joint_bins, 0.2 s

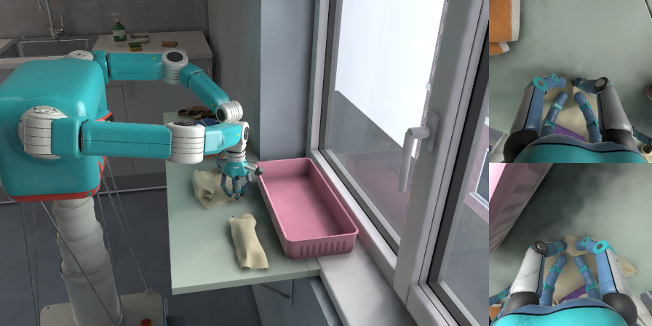R joints 85 26 -88 70 91 -73 -119, 519 -76 12, -1 0 -100, -100 0 1, 19, tips 0 -16 123, 18 0 123, 0 16 123, -17 0 123. L joints 88 27 -94 70 -84 69 59, 522 85 12, -1 0 -100, 100 -1 -1, 20, tips 0 17 123, 18 0 122, 0 -16 123, -18 0 123. Torso joints 384. Base. Camera 335 -1285 768, 15 87 -47, 98 -18 -1

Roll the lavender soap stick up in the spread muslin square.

128 126 128 126 128 128 128 22 128 130 128 126 128 128 128 126 128 130 128 128 128 127 128 127 128 128 128 27 128 125 128 127 128 128 128 130 128 130 128 128 128 128 128 128
